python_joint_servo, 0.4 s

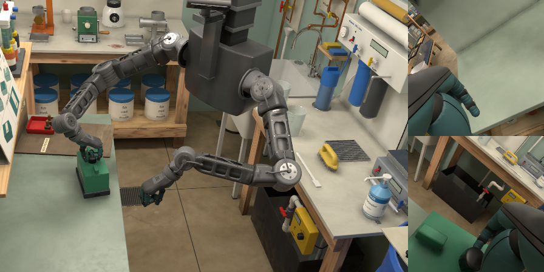R joints 51 41 -63 76 94 -103 -122, 466 -254 136, -1 1 -100, -90 45 1, 21, tips 15 22 124, 15 72 125, 6 43 74, -10 40 66. L joints 34 49 -52 116 38 -64 31, 504 151 190, 1 0 -100, -90 44 -1, 16, tips 15 -25 124, 16 -68 125, 6 -43 74, -10 -40 66. Torso joints 631. Base. Camera 1422 1078 1342, -66 -52 -54, -68 73 12
right.servo_j([0.890, 0.710, -1.100, 1.326, 1.641, -1.805, -2.124])
right.gripper.move(0.021)
right.move_thumb(0.015, 0.022, 0.124)
right.move_index(0.015, 0.072, 0.125)
right.move_middle(0.006, 0.043, 0.074)
right.move_ring(-0.010, 0.040, 0.066)
left.servo_j([0.587, 0.850, -0.901, 2.031, 0.655, -1.111, 0.536])
left.gripper.move(0.016)
left.move_thumb(0.015, -0.025, 0.124)
left.move_index(0.016, -0.068, 0.125)
left.move_middle(0.006, -0.043, 0.074)
left.move_ring(-0.010, -0.040, 0.066)
torso.move(0.631)
base.move(0.000, 0.000, 0.000)

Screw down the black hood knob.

right.servo_j([0.893, 0.707, -1.106, 1.327, 1.628, -1.813, -2.131])
right.gripper.move(0.017)
right.move_thumb(0.015, 0.027, 0.124)
right.move_index(0.015, 0.067, 0.125)
right.move_middle(0.006, 0.044, 0.074)
right.move_ring(-0.010, 0.040, 0.065)
left.servo_j([0.586, 0.850, -0.901, 2.031, 0.655, -1.110, 0.536])
left.move_index(0.015, -0.068, 0.125)
